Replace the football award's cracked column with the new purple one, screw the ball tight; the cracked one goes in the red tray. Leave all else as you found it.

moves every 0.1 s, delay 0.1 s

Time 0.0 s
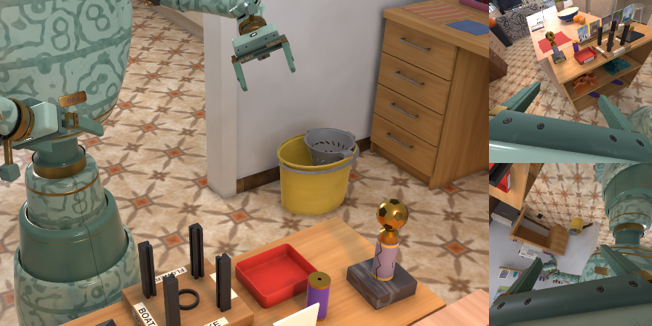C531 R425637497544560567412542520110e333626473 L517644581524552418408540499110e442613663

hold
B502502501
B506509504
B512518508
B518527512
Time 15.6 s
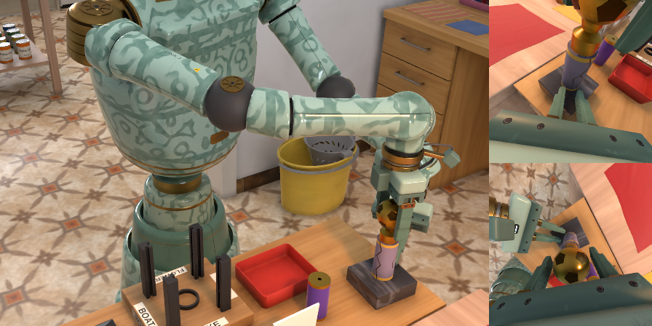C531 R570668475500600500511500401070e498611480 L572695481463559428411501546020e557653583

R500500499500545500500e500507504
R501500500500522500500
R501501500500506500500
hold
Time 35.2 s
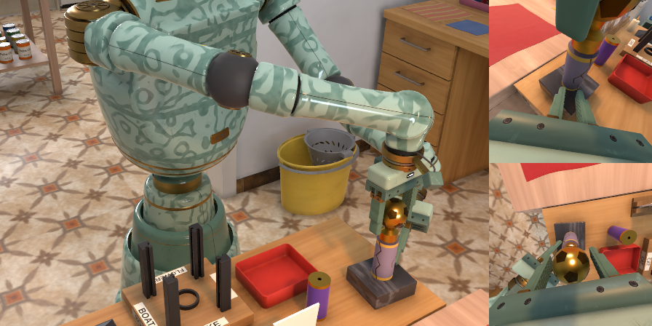C531 R570667475500600500419500441070e499599479 L572695481463559428411501546020e557653583

R500501500500548500500
R501501500500556499500
R501500499500557499500
R500500499500557500500
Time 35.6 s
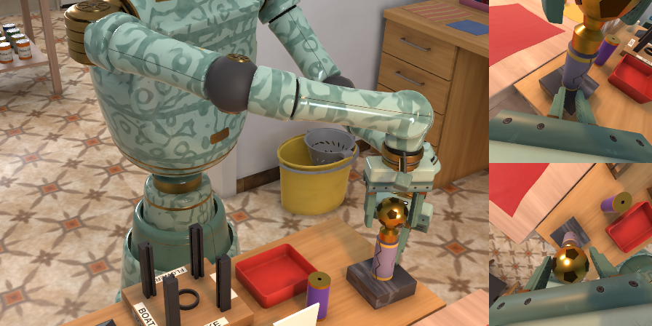C531 R570667475500600500400500506070e498601478 L572695481463559428411501546020e557653583

R500501499500557500500
R501501500500557500500
R501500500500557499500
R501500500500557499500
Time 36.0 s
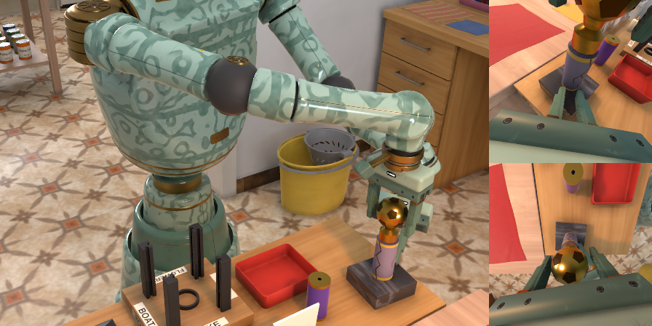C531 R570667475500600500438500578070e498602479 L572695481463559428411501546020e557653583

R500501499500557500500
R500501499500557500500
R501500500499557500500
R500500499499558500500
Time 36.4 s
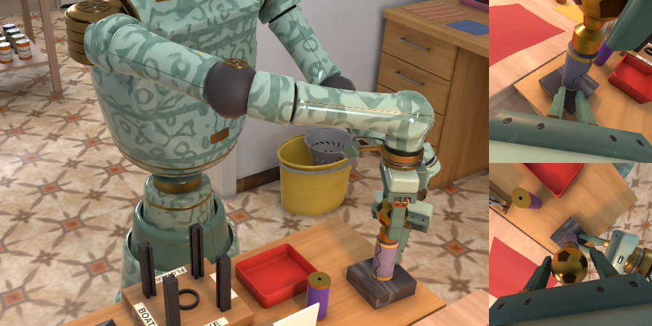C531 R570667475500600500516500599070e498603478 L572695481463559428411501546020e557653583

R501501500500549500500e498507501
R501501499500527500500
hold
hold
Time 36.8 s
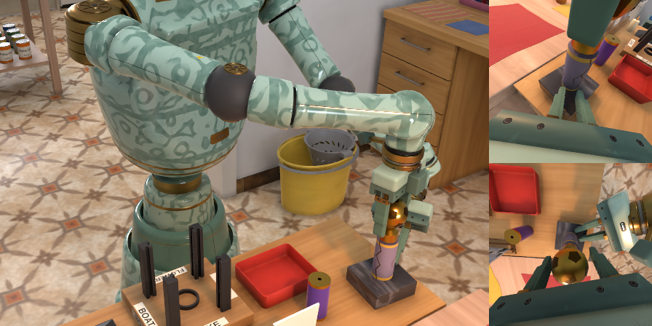C531 R570667475500600500566500575070e498605479 L572695481463559428411501546020e557653583

R500501500500500500474
hold
hold
R501500500
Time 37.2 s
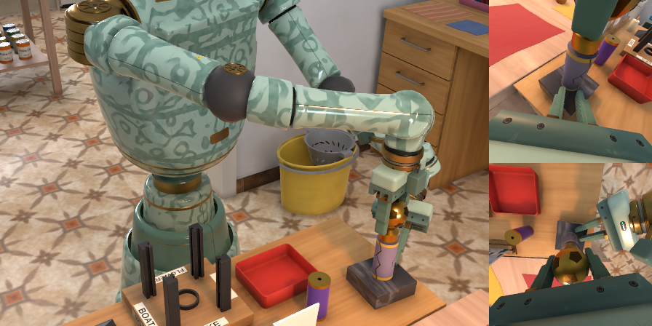C531 R570667475500600500566500575054e498605478 L572695481463559428411501546020e557653583

R501500500500491500500
R501500500500469500500
R501499500500451501500
R501499500500444501500
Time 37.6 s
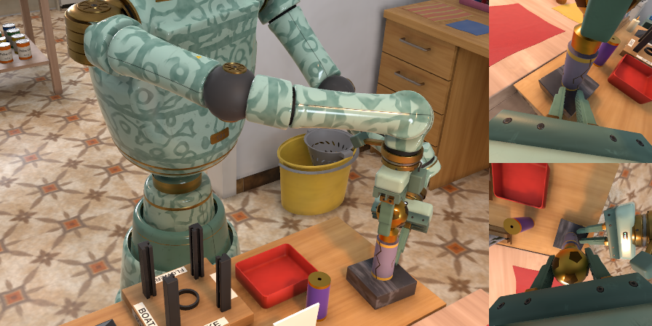C531 R570667475500600500542500591054e498604478 L572695481463559428411501546020e557653583

R501500500500443501500
R501500501500442501500
R501500501500442501500
R501500501500443501500
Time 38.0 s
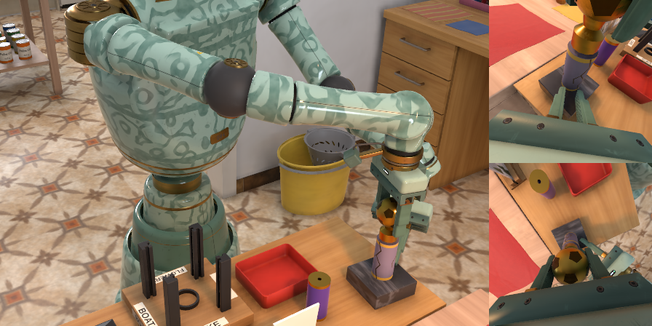C531 R570667475500600500461500592054e498603478 L572695481463559428411501546020e557653583

R501500501500443501500
R501500501500442501500
R501500502500442501500
R501500502500442501500
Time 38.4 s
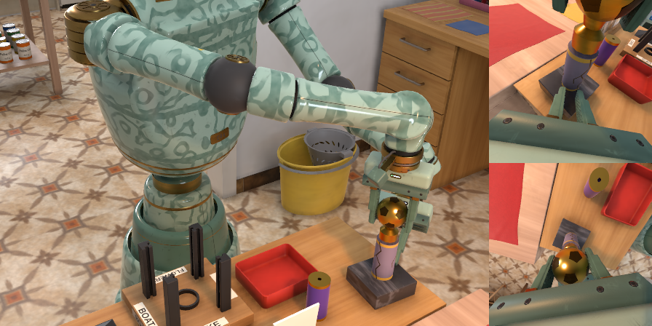C531 R570667475501600500406501533054e498601478 L572695481463559428411501546020e557653583

R500500502500443501500
R500500502500443501500
R500500502500451502500
R500500501500472502500
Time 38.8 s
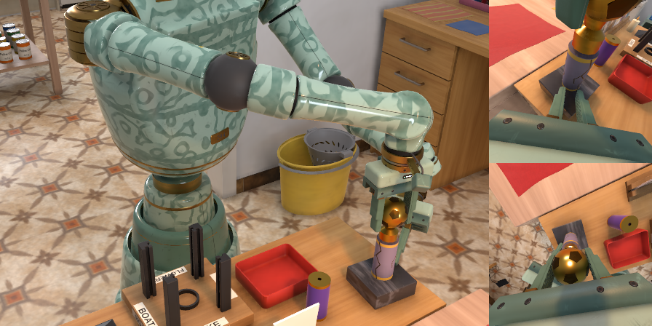C531 R570667475501600500412501453054e498600478 L572695481463559428411501546020e557653583

hold
hold
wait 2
R499500501499500501516
hold
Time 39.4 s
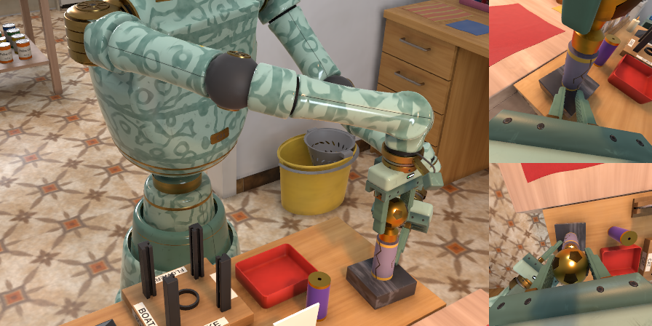C531 R570667475501600500420501441054e498599478 L572695481463559428411501546020e557653583

R500500501
hold
R500501499500509501500
R500501499500530500500
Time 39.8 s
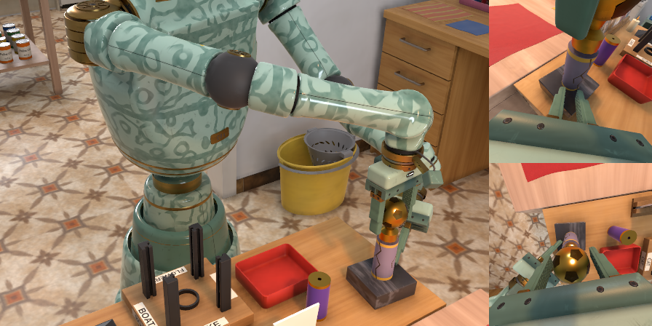C531 R570667475501600499420500440070e499599479 L572695481463559428411501546020e557653583

R501501499500549500500
R501500500500556500500e499506501
R501500500500557499500
R500501499500557499500
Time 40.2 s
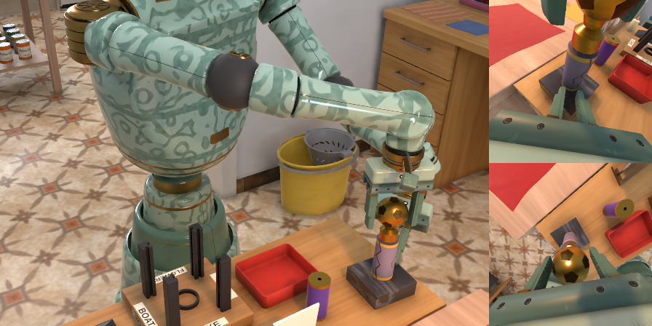C531 R570667475500600500400500496070e499600479 L572695481463559428411501546020e557653583

R500501499500557500500
R501500499500557500500
R501500500500557499500
R501501500500557499500
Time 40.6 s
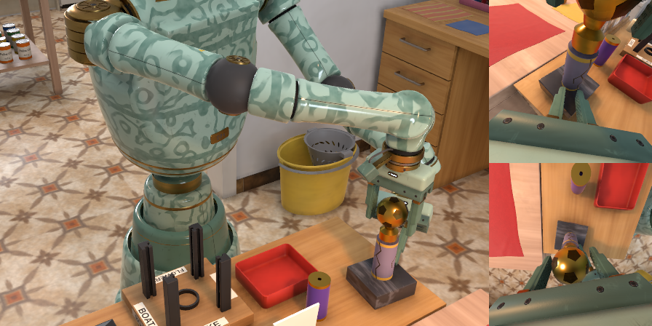C531 R570667475500600500430500571070e499602479 L572695481463559428411501546020e557653583

R500501499500557500500
R501500500500557500500
R501500499499557500500
R500501499500557500500
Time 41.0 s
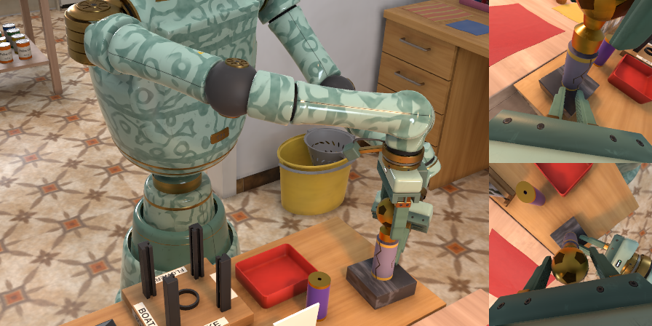C531 R570667475500600500506500600070e498603479 L572695481463559428411501546020e557653583

R500501499500549500500
R500500500500527500500
R501500500
hold
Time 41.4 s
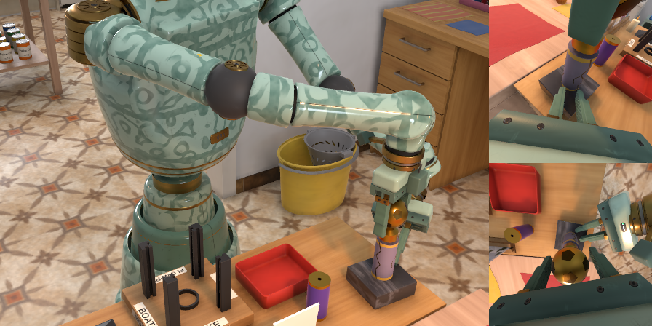C531 R570667475500600500565500576070e498604479 L572695481463559428411501546020e557653583

R501501499500500500474
hold
hold
hold
